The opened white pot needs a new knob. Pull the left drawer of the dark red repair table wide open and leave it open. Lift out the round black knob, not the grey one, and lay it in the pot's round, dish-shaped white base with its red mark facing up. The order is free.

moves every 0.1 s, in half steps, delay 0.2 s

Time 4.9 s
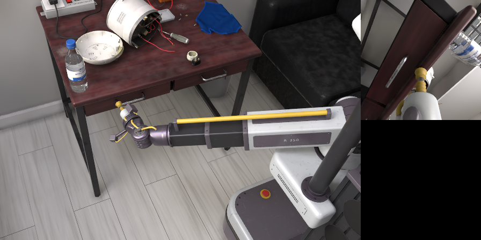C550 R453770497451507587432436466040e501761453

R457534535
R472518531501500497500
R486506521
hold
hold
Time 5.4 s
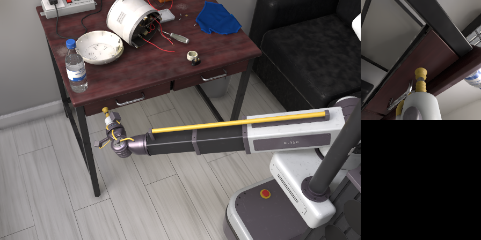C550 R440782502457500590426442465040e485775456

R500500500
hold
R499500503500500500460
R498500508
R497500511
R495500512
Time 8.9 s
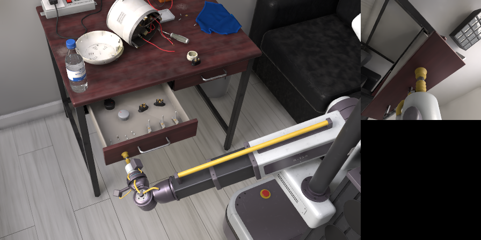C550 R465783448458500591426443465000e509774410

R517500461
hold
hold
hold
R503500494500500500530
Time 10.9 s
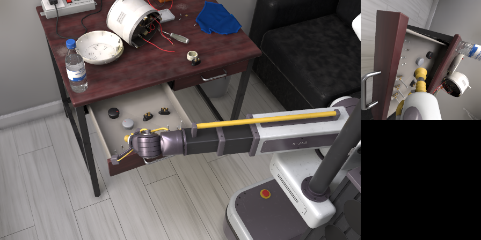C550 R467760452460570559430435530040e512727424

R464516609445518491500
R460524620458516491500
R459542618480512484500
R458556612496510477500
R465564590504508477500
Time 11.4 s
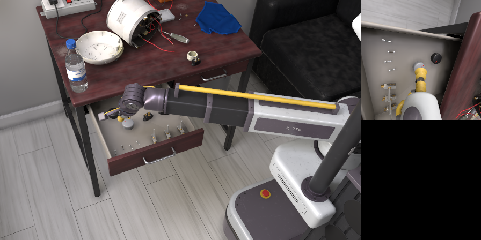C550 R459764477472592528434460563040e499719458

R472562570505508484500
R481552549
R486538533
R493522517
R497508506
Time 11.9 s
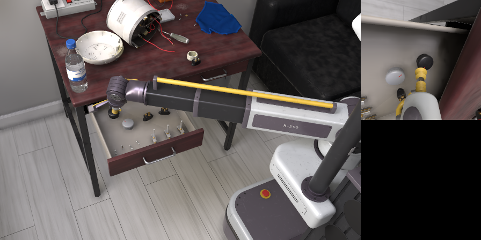C550 R451777495486594530433468567040e483729475

hold
hold
hold
R500502500500502500460
R498506501
R499510503
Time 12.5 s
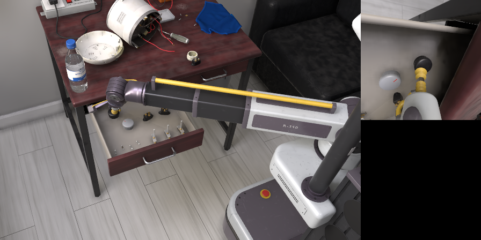C550 R451779497485594530433468567040e482732477

R499512503
R500512504
R497514504
R498512505
R497512504
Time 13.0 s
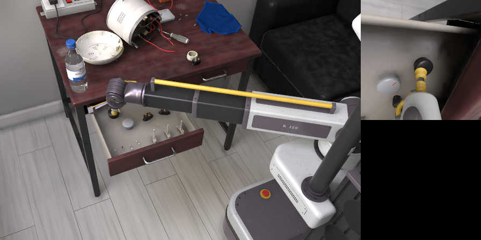C550 R450781497486594530433468567000e482734477

R498512505
R497514504
R500500500
hold
hold
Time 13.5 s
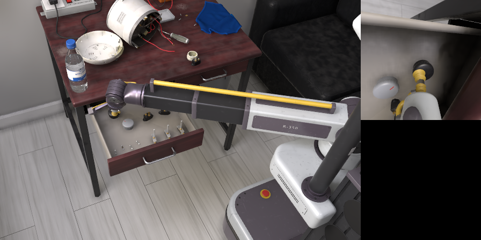C550 R450783498486594530433468567000e481736478

hold
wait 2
R505484488500498500500
R512466475
R519436460500496500500
R521412455499498503500
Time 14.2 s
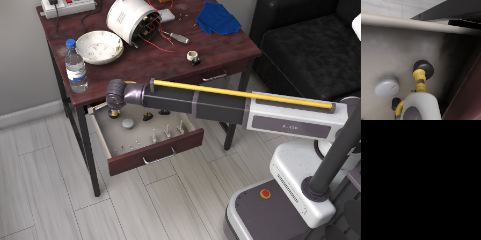C550 R450782497486594530433468567000e481735478

R516384462494496510500
R511368478490494519500
R504360498485490527500
R496360514483486527500
R485372544486484524500
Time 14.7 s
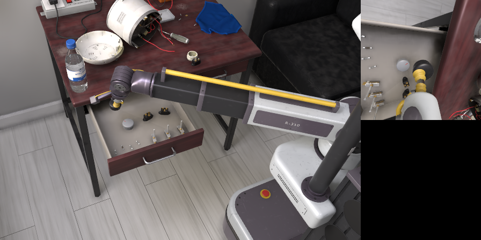C550 R454758489478594525433466566000e488716472

R476390572493484517500
R463420604501484511500
R458446623509484504500
R453468635512486500500
R454480637515488499500
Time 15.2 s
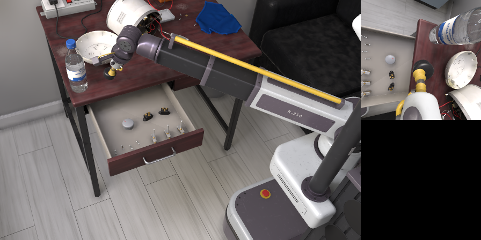C550 R449732504461591515430461560000e492694487

R454488637512490498500
R455496639511494496500
R454508637501500486500
R455524630495504473500
R461552608489506463500
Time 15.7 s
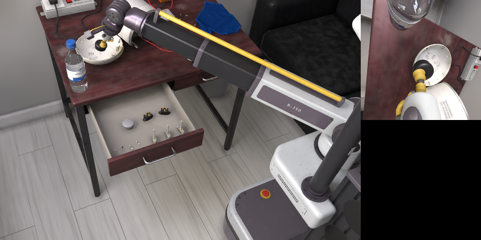C550 R438728536462590520425457550000e480689513

R470576583488508461500
R481590549489506467500
R489588529493504479500
R495572512496500489500
R497552504
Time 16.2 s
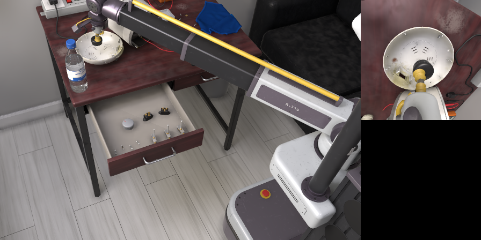C550 R430743556488598513419483556000e459696537

R500528500500500500500
hold
R500500500
hold
hold
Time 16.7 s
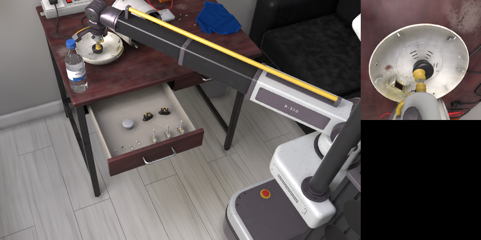C550 R430752557491599512419485557000e456706540

R500502500
R500506500
R500512500
R500512500
R500512500
R500512500
R500514500
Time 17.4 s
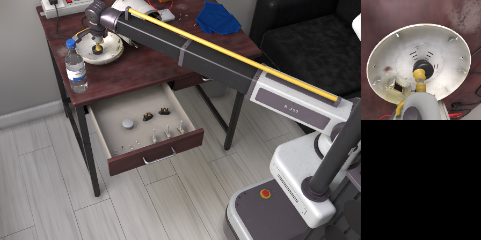C550 R430754557491599512419485557000e456708540

R500514500
R500514500
R500500500
hold
hold
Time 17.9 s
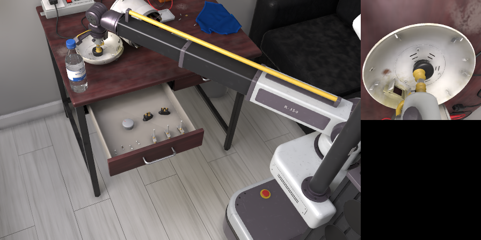C550 R430756557490599513419485557000e457710540

hold
hold
hold
R500500500500500500530
hold
hold
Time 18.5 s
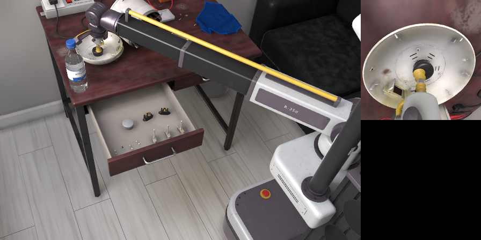C550 R430755557491599512419485557000e456709540

hold
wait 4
R500496500
R500482500
R504460498
R509432495501500502500
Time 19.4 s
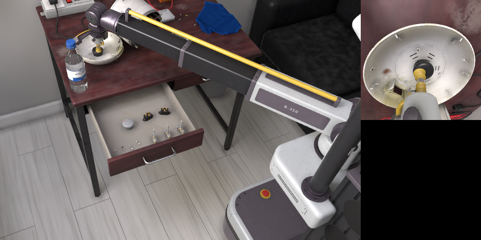C550 R430755557491599512419485557040e456709540

R519410489502500508500
R538396482505500518500
R554396473507500526500
R561412466510500531500
R558436468508500532500
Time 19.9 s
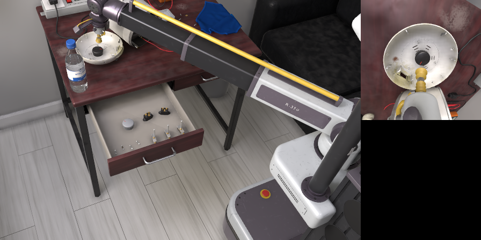C550 R433740555486598514420481556040e462695537

R549458473508500527500
R537472480504500520500
R519486489504500511500
hold
hold
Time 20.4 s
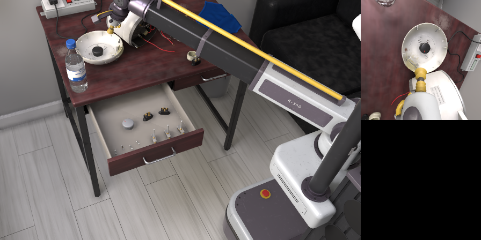C550 R445725549465592519426460555040e484686528

hold
hold
hold
hold
hold
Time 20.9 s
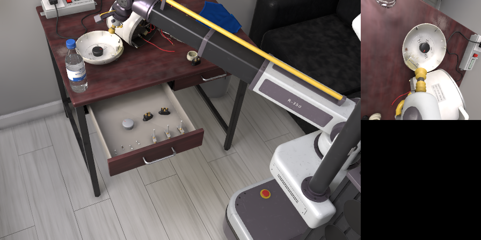C550 R446724548463591520427458554040e486686527

hold
hold
hold
hold
hold
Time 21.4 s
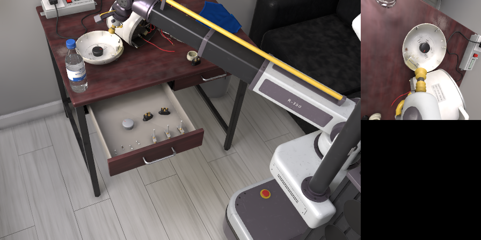C550 R446724548463591520427458554040e486686527

done
